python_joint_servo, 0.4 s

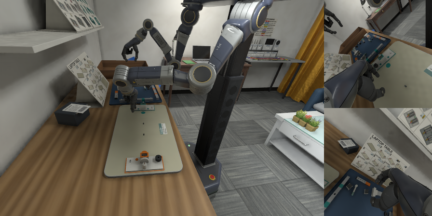R joints 36 18 -16 121 9 -101 -3, 432 -315 1066, 0 0 -100, 98 -21 0, 42, tips 14 18 124, 24 75 126, 7 75 126, -10 40 66, -22 39 59. L joints 15 50 -63 52 80 -79 -88, 489 24 895, 0 0 -100, 37 93 0, 20, tips 15 -23 124, 15 -71 125, 6 -43 74, -10 -40 66, -22 -39 59. Torso joints 709. Base. Camera 610 701 1298, -33 -80 -51, -93 36 5
right.servo_j([0.632, 0.306, -0.272, 2.117, 0.163, -1.762, -0.048])
right.gripper.move(0.042)
right.move_thumb(0.014, 0.018, 0.124)
right.move_index(0.024, 0.075, 0.126)
right.move_middle(0.007, 0.075, 0.126)
right.move_ring(-0.010, 0.040, 0.066)
right.move_little(-0.022, 0.039, 0.059)
left.servo_j([0.262, 0.866, -1.107, 0.907, 1.405, -1.377, -1.534])
left.gripper.move(0.020)
left.move_thumb(0.015, -0.023, 0.124)
left.move_index(0.015, -0.071, 0.125)
left.move_middle(0.006, -0.043, 0.074)
left.move_ring(-0.010, -0.040, 0.066)
left.move_little(-0.022, -0.039, 0.059)
torso.move(0.709)
base.move(0.000, 0.000, 0.000)

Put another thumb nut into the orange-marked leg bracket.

right.servo_j([0.633, 0.306, -0.271, 2.118, 0.164, -1.762, -0.049])
right.gripper.move(0.043)
right.move_thumb(0.015, 0.018, 0.124)
right.move_little(-0.021, 0.039, 0.059)
left.servo_j([0.262, 0.866, -1.107, 0.909, 1.404, -1.377, -1.533])
left.move_index(0.014, -0.071, 0.125)
left.move_middle(0.007, -0.043, 0.074)
left.move_ring(-0.011, -0.040, 0.066)
left.move_little(-0.021, -0.039, 0.059)
base.move(-0.017, -0.114, -0.044)
